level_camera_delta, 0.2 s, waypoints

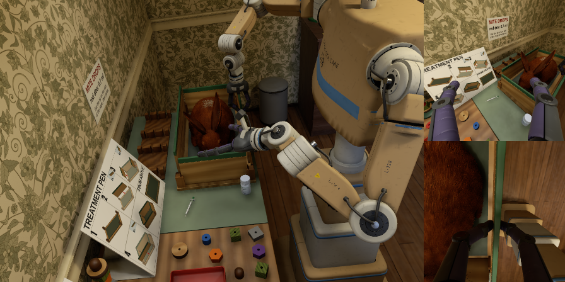R 28 817 1262, 5 100 1, 100 -5 3, 2, tips 0 -7 145, 0 11 147. L -56 608 789, -73 37 57, 62 0 79, 126, tips 0 75 146, 0 -74 147. Base. Camera 984, -7 61 79, 99 12 0

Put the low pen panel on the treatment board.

R500514501500500500498t500528482i500456467 L500500499
